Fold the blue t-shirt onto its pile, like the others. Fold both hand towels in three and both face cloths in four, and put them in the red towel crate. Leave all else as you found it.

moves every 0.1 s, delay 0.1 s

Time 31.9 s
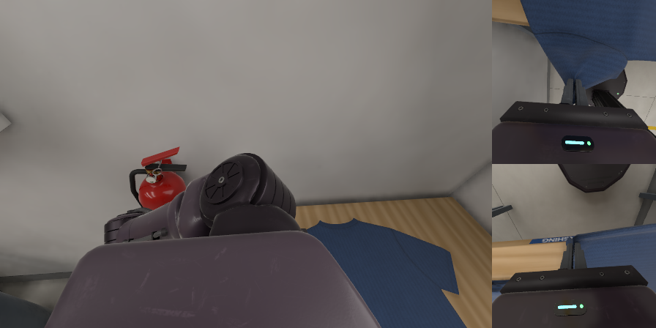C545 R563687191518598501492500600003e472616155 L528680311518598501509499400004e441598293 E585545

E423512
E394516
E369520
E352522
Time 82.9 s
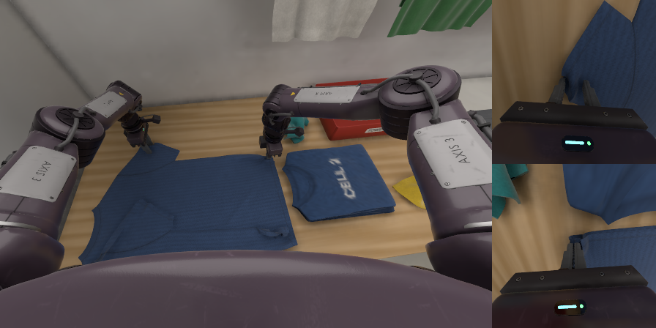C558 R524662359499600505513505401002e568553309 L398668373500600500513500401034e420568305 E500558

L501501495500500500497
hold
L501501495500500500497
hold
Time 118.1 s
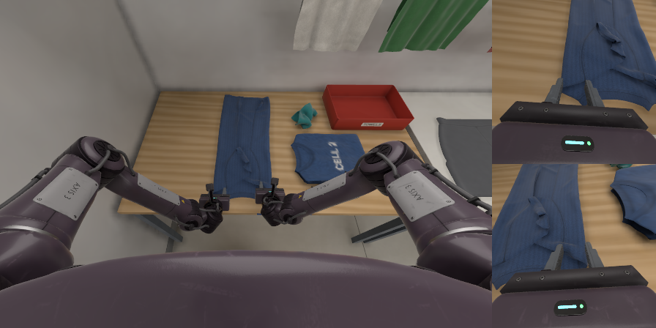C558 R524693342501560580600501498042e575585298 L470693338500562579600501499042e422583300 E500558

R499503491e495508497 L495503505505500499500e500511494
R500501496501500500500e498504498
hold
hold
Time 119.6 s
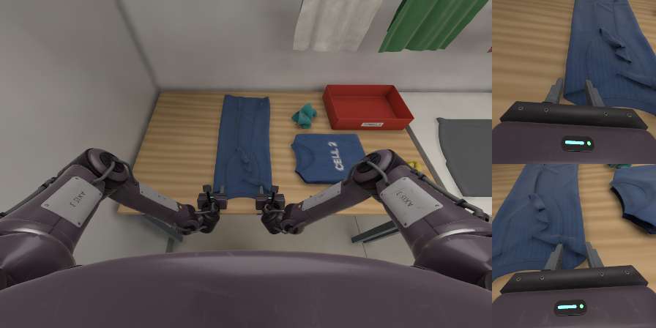C558 R524696340501558582600500499042e573589296 L468696341501557582600500499042e422588296 E500558

R504508503e501508493 L496508504e498508493
R503508501e501508493 L497507502e499508493
R501506501e500508494 L499507501e499508493
R501506501e500508494 L500506500e500509494
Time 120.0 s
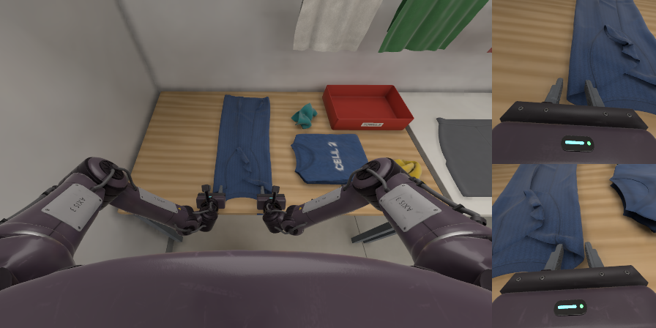C558 R526700341501557582600500499042e574593293 L466700343501557582600500499042e421592293 E500558

R500506500e500508494 L500505500e500508494
R500505499e500508494 L500505500e500507494
R500503500e501506494 L500503499e499506494
R501502499e501505495 L500503498e499505495
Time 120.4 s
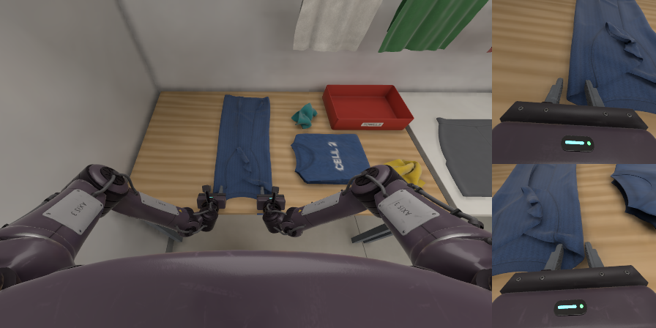C558 R525702342501557582600500499042e574596291 L466702344501557582600500499042e421595291 E500558

R501502499 L500504499
hold
hold
R500502499500500500497 L500503499499500501497
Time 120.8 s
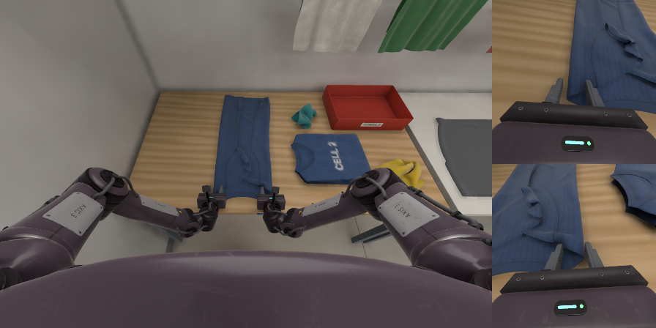C558 R526702343501557582600500499042e574597291 L466702344501556583600499499042e421596291 E500558

hold
hold
R501502499499499499500
L499503498499500501497
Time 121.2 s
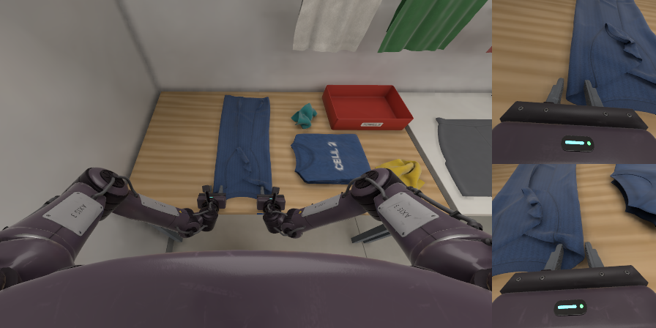C558 R525702343500556583600501499039e574598290 L466702344501557582600499499039e421596291 E500558

R501502499499500499497
L498503498499500501497
R501502499499500499497
L498503498499500502497
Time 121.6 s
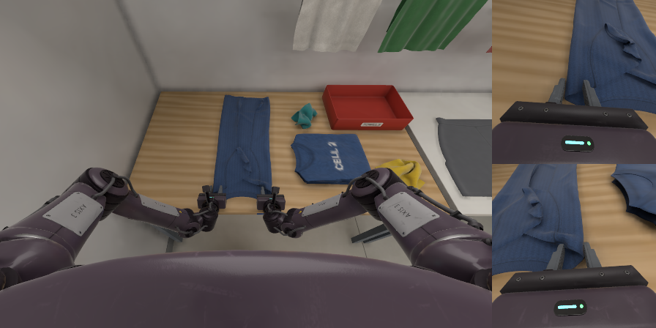C558 R525702343500557582600501499034e574597290 L466702344501557582600498499034e421596290 E500558

R502502499500500499497
L498503498499500501497
R501502499499500498497
L497504498499500502497
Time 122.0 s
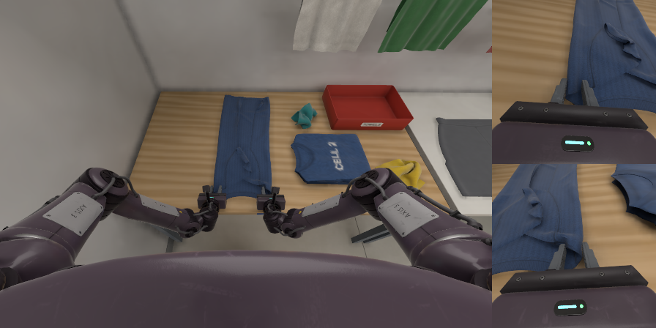C558 R525702343500557583600501499029e574597290 L467702344501556583600498499029e421596290 E500558

R502502499499500499497
L497503498499500501497
R502502499500500499497
L497504499499500502497
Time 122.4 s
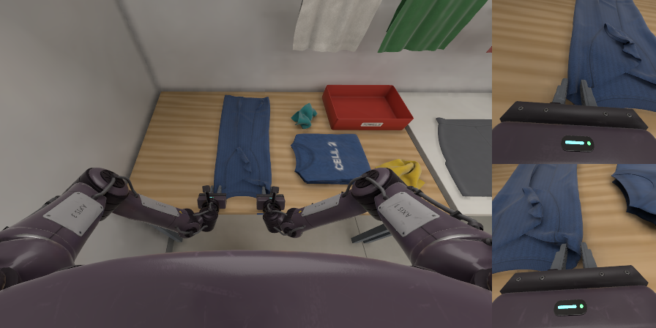C558 R525702343500557582600501499024e574597290 L467702344502556583600498499024e421596290 E500558

R502502499499500499497
L497503498499500501497
R502502499499500499497
L497504498499500502497
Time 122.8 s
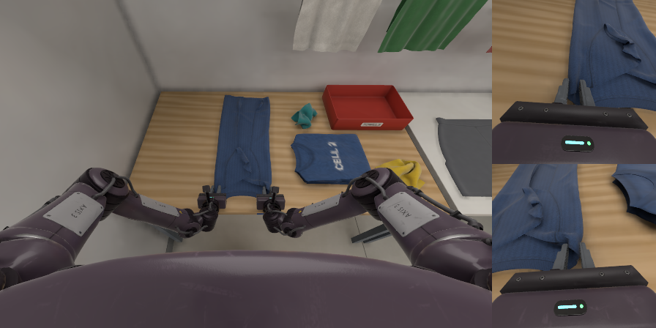C558 R525702343500557582600501500019e574597290 L467702344502556583600498499020e421596290 E500558

R503502498500500499497
L497504498499500501497
R502502499499501499497
L496504498498499502497
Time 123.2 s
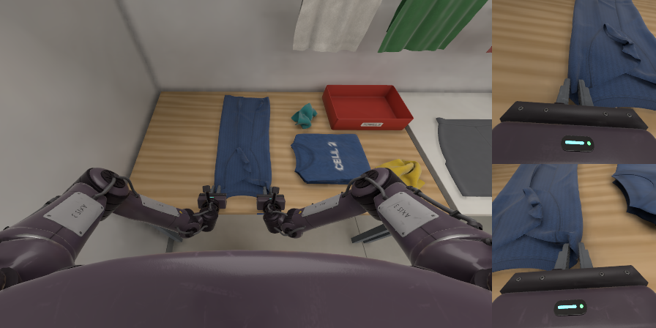C558 R525702343499556583600501500015e574597290 L467702344502556583600498499015e421596290 E500558

R502502499499500499497
L496504498499500502497
R503502499500500498497
L496504498499500501497
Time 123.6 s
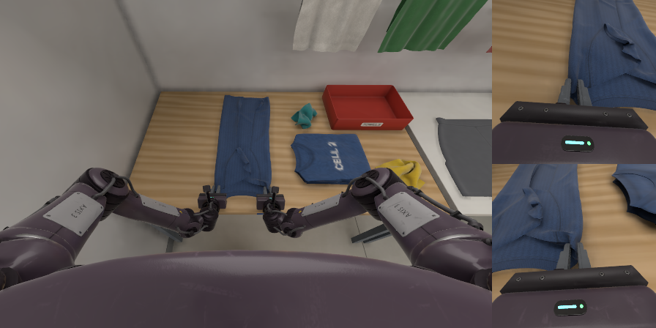C558 R525702343500557582600501500010e574597290 L467702344502556583600499499012e421596290 E500558

R503502499499500499497
hold
hold
R502502499
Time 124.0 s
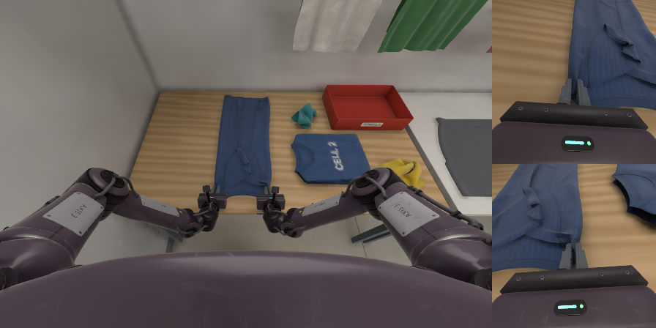C558 R525702343500557582600501500006e574597290 L467702344502556583600498499009e421596290 E500558

R501502499 L497504498
R500502499e502505495 L499503498e498505495
R499502499e502507493 L500503498e497506494
R499502498e501506495 L500503498499500501497e498505495
R498502498e500505496 L501503498499500501500e499505495
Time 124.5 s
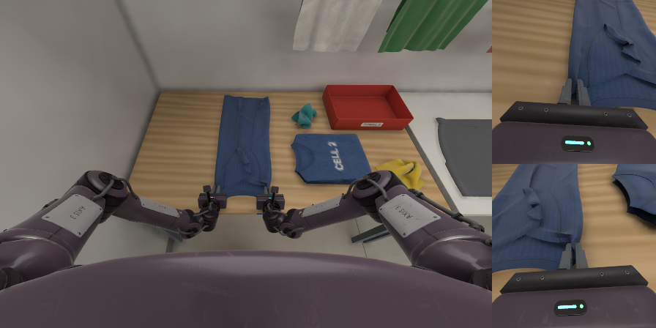C558 R525702343500557582600501500006e575599289 L467702344501556583600499499009e420597289 E500558

R498502498e501505495 L502503498e499505495
R498502499e501505495 L503503498e500505495
Re500504495 L502503498e500505495
R498502499 L503503498e500505495
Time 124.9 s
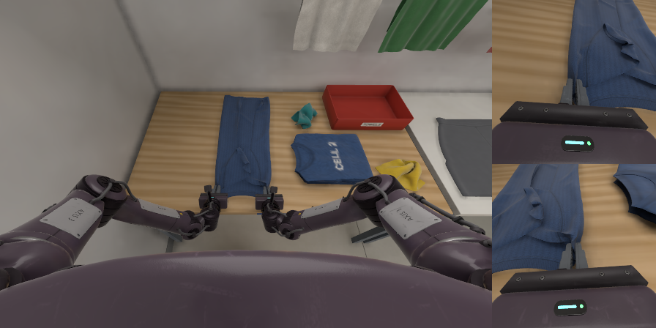C558 R524702343500557582600500499006e575600287 L468702344501556583600500499006e419599287 E500558

R498502498e500505496 L503503498e500505495
R497501498e501506494 L503503498499500500507e499504495
L503503498e500503496
hold
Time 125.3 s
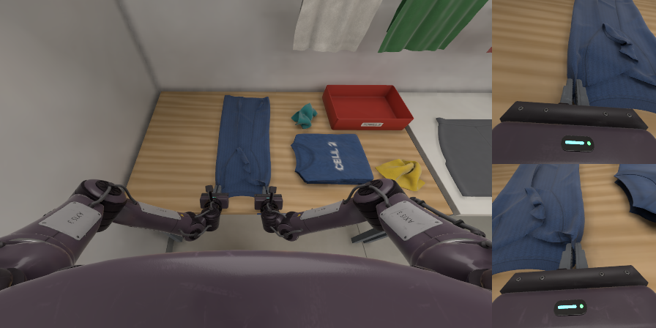C558 R523702343500557582600500499006e576602286 L469702344500556583600500500006e419600285 E500558

hold
hold
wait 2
L502503497499501500490e498504495
Le495509487
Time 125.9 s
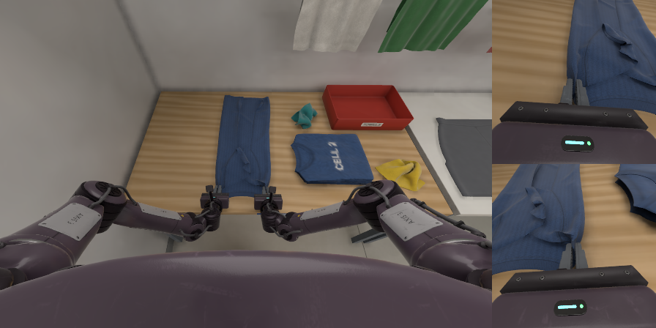C558 R523702343500557582600500499006e576602285 L469702344500556583600500500006e419601285 E500558

Le494512482
Le495513480
Le496513479
Le497513478
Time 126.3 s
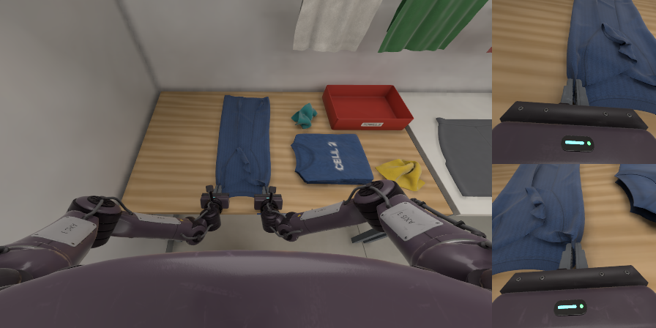C558 R523702343500557582600500500006e576602285 L469702344501556583600499500005e417605278 E500558

Le498513478
Le499512478
Le501512478
Le503511478
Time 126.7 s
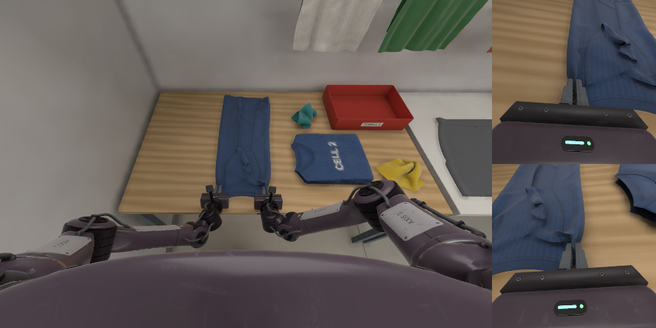C558 R523702343500557582600500500006e576602285 L469702344501556583600499500005e415610269 E500558

Le504511478
Le505511478
hold
R500500499 L501502497e502503494
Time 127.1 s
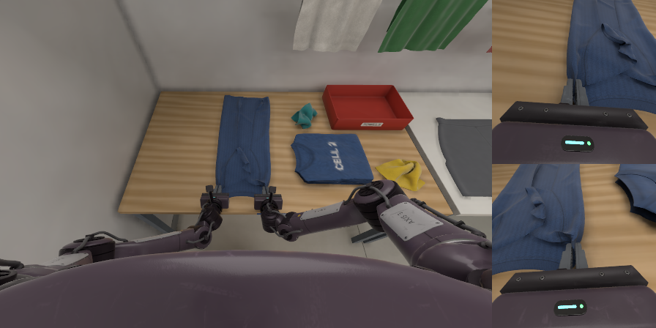C558 R523702343500557582600500500006e576602286 L469702344501556583600499499005e416615259 E500558

R500498499 L500500498498500501500e499500497
R500495499499500500500 L500497497
R500491498498500500500 L500492497498500500500
R501488498 L500488497498500500500
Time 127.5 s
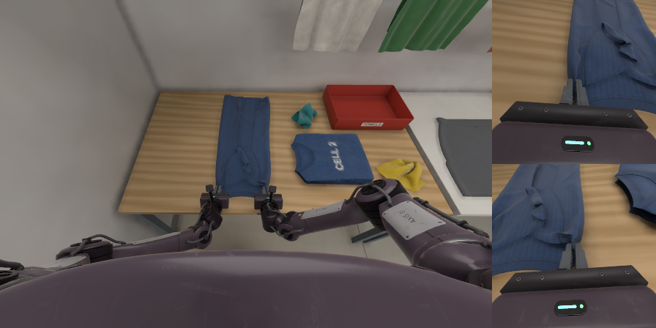C558 R523701342500558581600500500006e577601285 L469701343500558581600500499005e415615257 E500558

R501485498498500500500 L500485497498500500500
R500483497497500500500 L501483496497500500500
R501481497497500500500 L501481496497500500500
R500480496497500500500 L500479496497500500500
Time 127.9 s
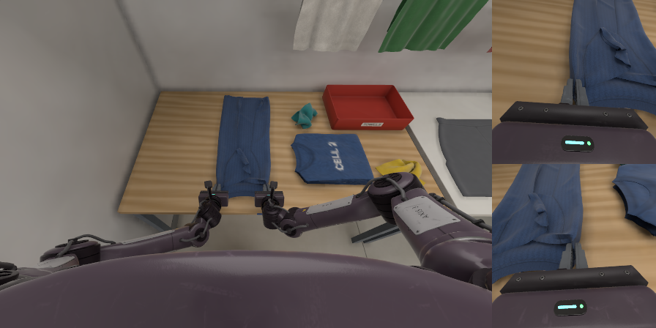C558 R523694341500561579600500499006e582597287 L469694342500561579600500499005e410613257 E500558

R500476496496500500500 L500476494496500500500
R500472494495500500500 L500473493495500500500
R500470492495500500500 L500470492495500500500e483488501
R500469490494500500500 L500468492494500500500
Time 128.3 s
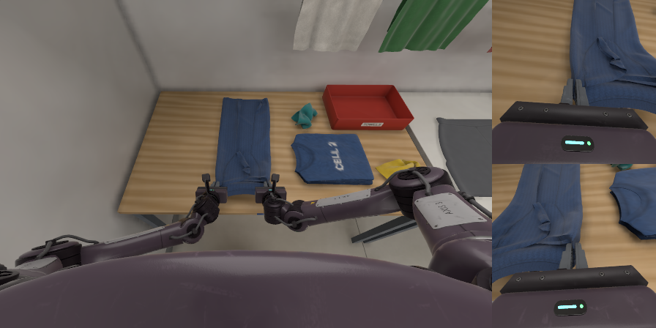C558 R523683339500567575600500500006e590591287 L469683340501567574600500499005e403609255 E500558

R500467491494501500500 L500467492494500500500
R500466490494500500500 L500466490494500500500
R500466490494500500500 L500466490494500500500
R501466490494500500500 L500466491495500500500
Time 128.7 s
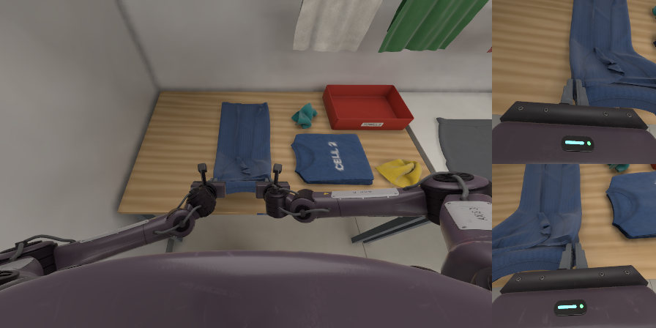C558 R523668335500573568600500500006e600587282 L469668336501573568600500499005e396604254 E500558

R500468490495500500500 L500467491495500500500
R500469491496500500500 L501469491495500500500
R500469492496500500500 L501470491496500500500
R500470493496500500500 L501470492497500500500
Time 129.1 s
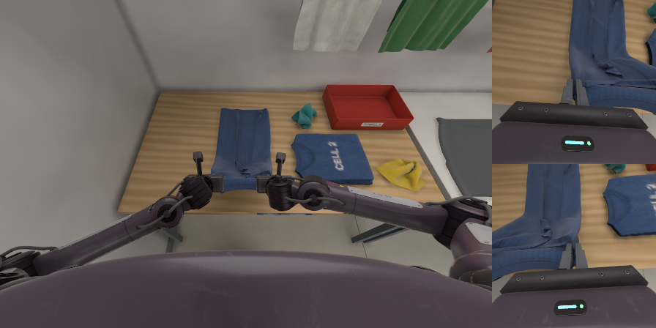C558 R523654331500578562600500500006e606593270 L469654333501578562600500499005e394603249 E500558

R500469493497500500500 L500470492496500501500
R500468493497501499500 L500469492496499501500
R501468492497501499500e446543452 L500469491497499500500
R501469492497501499500 L499469492497500500500
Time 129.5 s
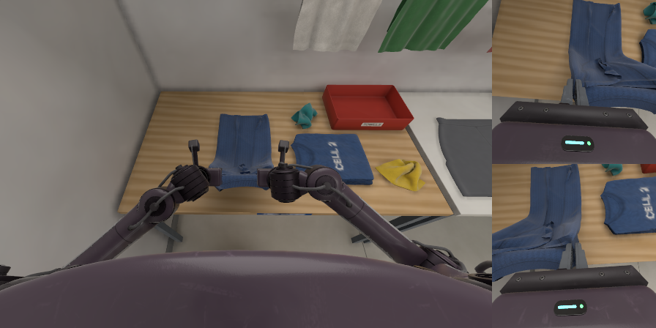C558 R522640328500582557600501500006e594612251 L469640329501582558600500499005e402611238 E500558

R501468492497501500500 L499469492497500500500
R501468493497500500500 L500469492497499500500
R500469493497500499500 L500469492497499501500
R500470493498501499500 L500470493497500501500
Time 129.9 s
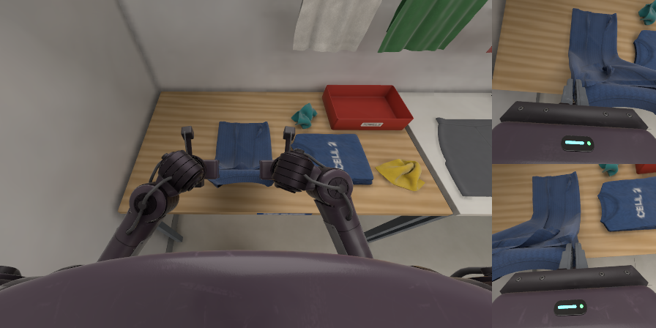C558 R523627325500585553600500500006e567623235 L469627326501585553600499499005e418619232 E500558

R500474493498501500500 L500474494
R500478493 L501478494498500500500e521506507
R500483494499500500500 L501484494e516504507
R500489496 L501490496
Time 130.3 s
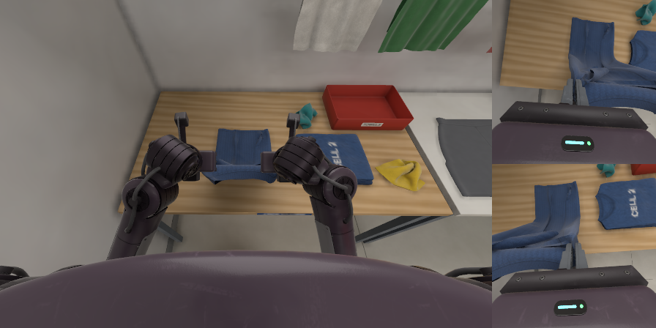C558 R523616322500586550600500499006e552623234 L469616323501586550600499499005e428622234 E500558

R500495498 L500494498
R500498499
hold
hold
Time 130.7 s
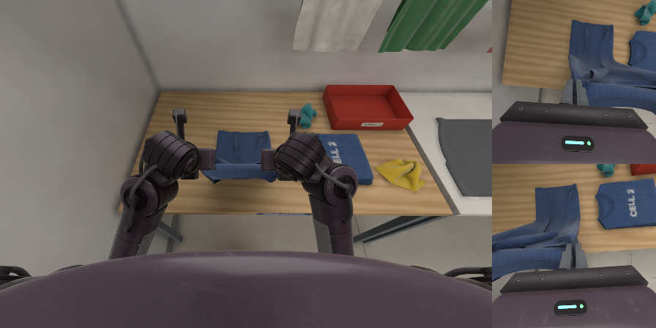C558 R523614322500587550600500499006e549623235 L469614323501587550600500499005e430622236 E500558

hold
hold
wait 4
R501500502 L500501501
R501502505 L500502504
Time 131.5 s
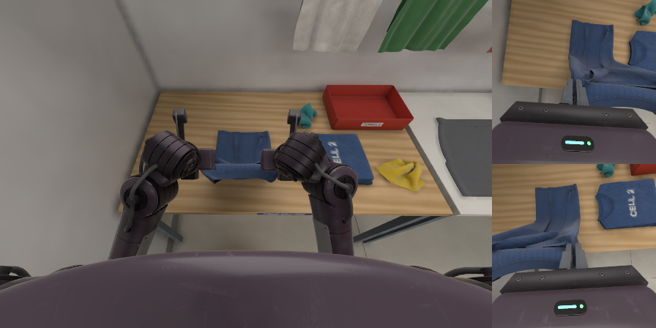C558 R523614322500587550600500499006e549623235 L469615323501586550600500499005e430622236 E500558

R500504510 L501504510
R501507515 L501506515
R501510520499500500500 L500509521499500500500
R500512524 L500512524
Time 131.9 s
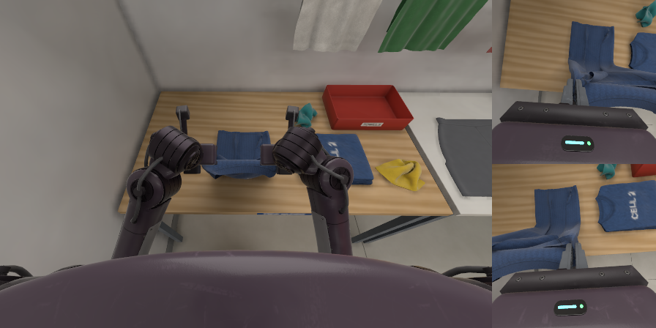C558 R523617328500587550600500499006e550623238 L469617329501587550600500499005e431623238 E500558

R500513526 L501513526
R501514525500500500500 L501514526500500500500
R501514525499500500500 L500515525499500500500
R501515525 L500515524
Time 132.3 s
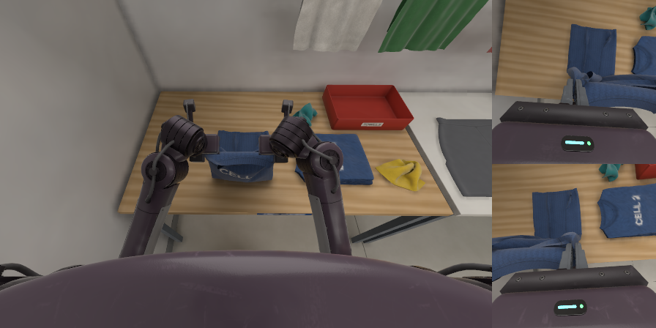C558 R523624340500588548600500499006e552623246 L469624341501588548600500499005e435623244 E500558

R500515524 L500515524499500500500
R500516523499500500500 L500516523
R501516523 L501516523
R500517523499500500500 L500517523499500500500
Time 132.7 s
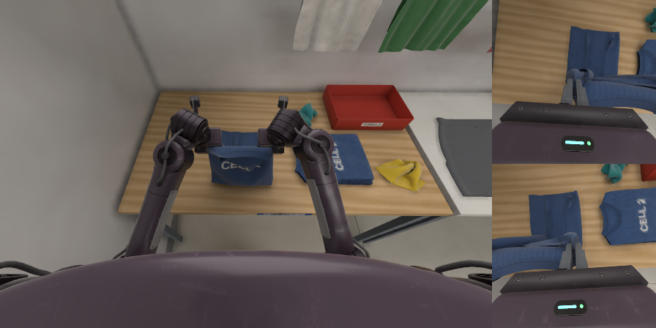C558 R523631351501589546600500499006e555621254 L469631352501588547600500499005e438622250 E500558

R500518522 L500517522
R500518522499500500500 L500518522499500500500
R501518522 L500519522499500500500
R500519522499500501500 L500519522499500500500
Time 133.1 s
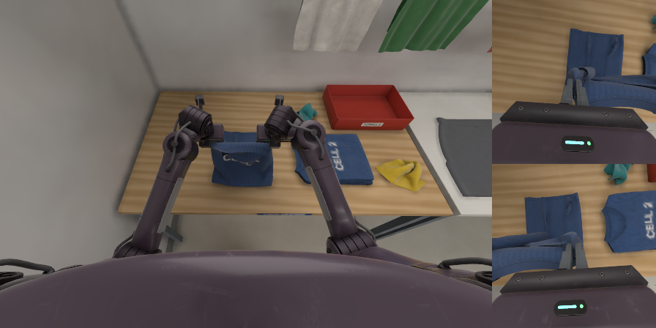C558 R523640362501589545600499499006e560618263 L469640363501590545600500499005e439621257 E500558

R500520521498500501500 L500519521498500500500
R500520520498499500500 L500520520498500500500
R500520520498499500500 L500521520499500500500
R501521520498500500500 L500521520499500500500
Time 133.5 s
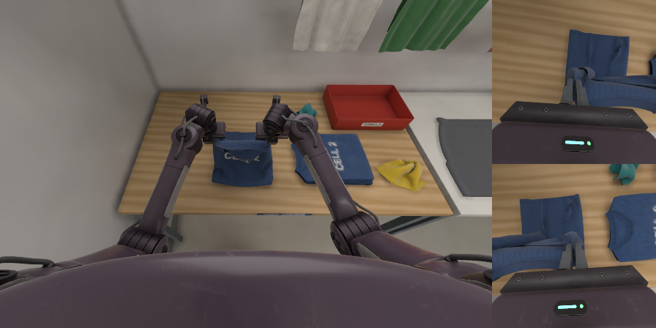C558 R523649372500591542600500499006e563614271 L469649373501591542600500499005e441618264 E500558

R500521519 L500521519498500500500
R500521518499500500500 L500520518498500500500
R500518514498500500500 L500517515499500500500
R500513511 L500514511499500500500
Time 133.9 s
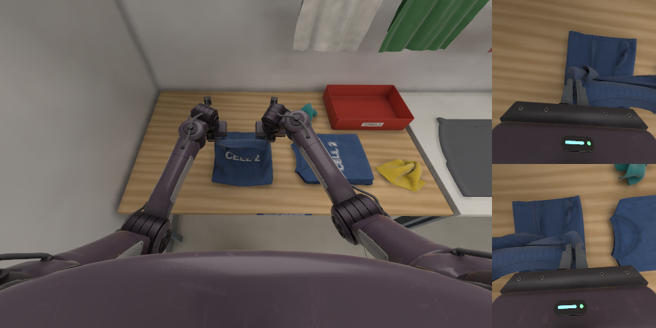C558 R523659381501592539600500499006e563609279 L469659381501592539600500499005e443614272 E500558

R500508507 L500509506
R500505502500500500500 L500504502
L500501500
R500499499
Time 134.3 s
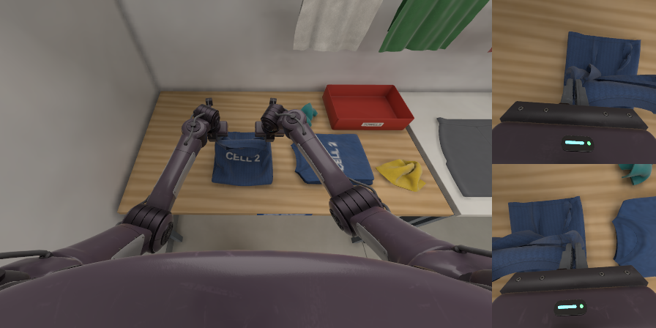C558 R523663383501593538600500499006e562606283 L470663384501593538600500499005e444612275 E500558

hold
hold
L500500499499500500500
R500499498
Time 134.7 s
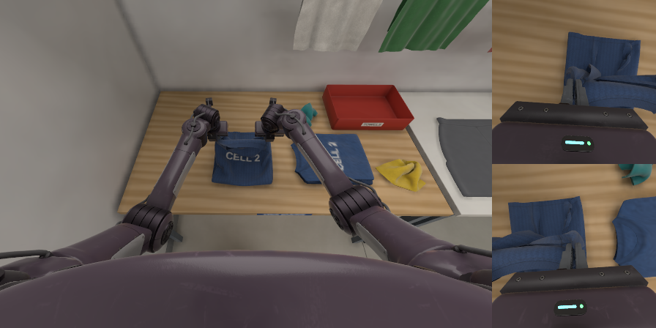C558 R523663384501593538600500499006e562606283 L470663385501593538600500499005e444612276 E500558

L500499498
R500499497 L499499497 B501500500
R500499496 L499499496 B502500500
R500499496 L499499496 B503500500
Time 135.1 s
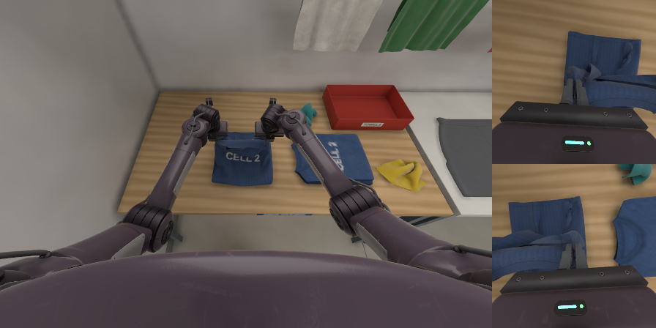C558 R523663383501593538600500499006e562606283 L469663384501593537600500499005e444612276 E500558

R500499495 L499499495 B504499500
R500499494e497503497 L499499494 B505499500
R500500493 L500499494 B506499500
R499499493 L499499492 B506499500
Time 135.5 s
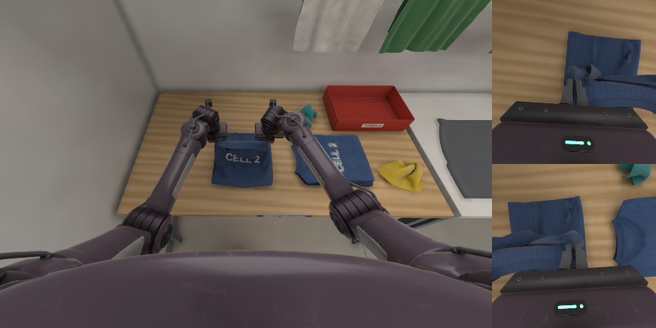C558 R523663382501593538600500499006e562607281 L469663382501593537600500499005e444613274 E500558

R499499492 L499499492 B507499500
R499499491 L499499491 B508499500
R499499490 L499499490 B509499500
R499499489 L499500490 B509499500
